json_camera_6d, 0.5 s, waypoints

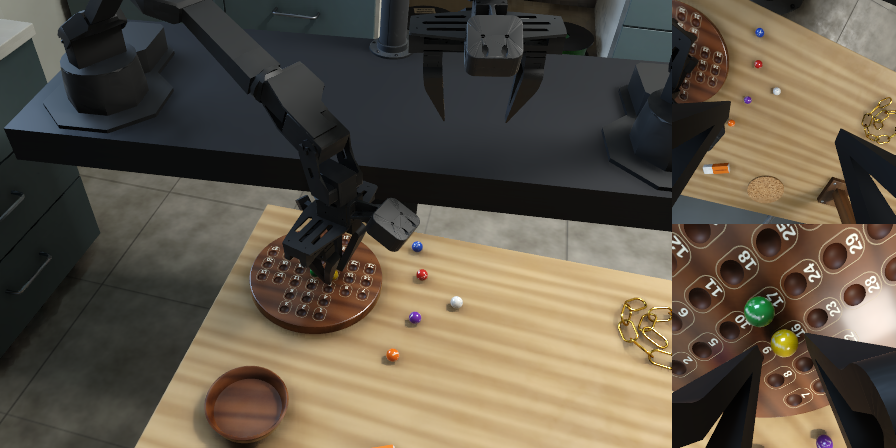R -1 63 831, 5 76 65, 56 -56 61, 28. L 154 -123 689, 5 75 66, 99 5 -13, 66. Camera 644, 0 -73 -68
{"right": {"position": [-0.001, 0.063, 0.831], "rotation": [-0.827, -0.329, 0.456, 0.560, -0.561, 0.610], "gripper": 0.028}, "left": {"position": [0.154, -0.123, 0.689], "rotation": [0.128, -0.662, 0.739, 0.990, 0.048, -0.129], "gripper": 0.066}}

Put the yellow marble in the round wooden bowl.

{"right": {"position": [-0.002, 0.064, 0.833], "rotation": [-0.827, -0.331, 0.455, 0.560, -0.561, 0.610], "gripper": 0.020}, "left": {"position": [0.154, -0.123, 0.689], "rotation": [0.129, -0.662, 0.738, 0.990, 0.047, -0.130], "gripper": 0.066}}
